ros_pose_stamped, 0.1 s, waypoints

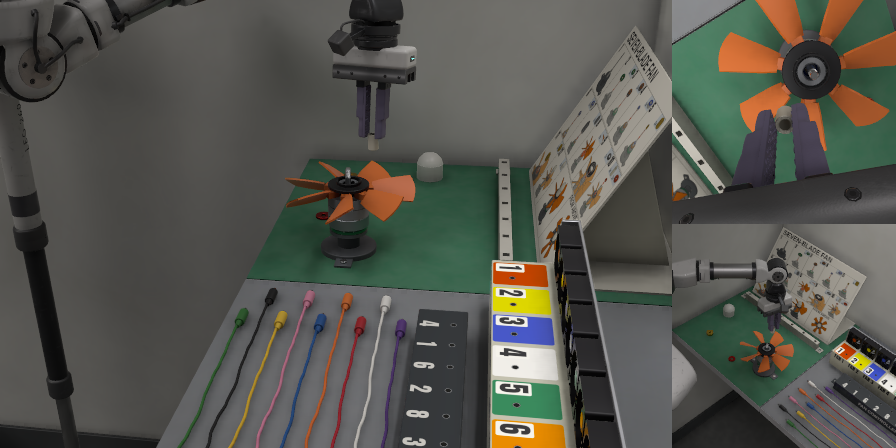R 757 33 1012, -2 -12 -99, -97 25 -1, 14. Base. Camera 909 -1207 1437, -15 90 -42, 99 16 -1
pose: {position: {x: 0.7573, y: 0.0328, z: 1.0123}, orientation: {x: 0.613, y: -0.788, z: 0.040, w: 0.043}}
gripper: {position: 0.0139}
base: {forward: 0.0000, left: 0.0000, turn_left: 0.000}

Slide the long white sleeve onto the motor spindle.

pose: {position: {x: 0.7234, y: 0.0197, z: 1.0104}, orientation: {x: 0.653, y: -0.755, z: 0.042, w: 0.041}}
gripper: {position: 0.0000}
base: {forward: -0.0006, left: -0.0005, turn_left: 0.000}
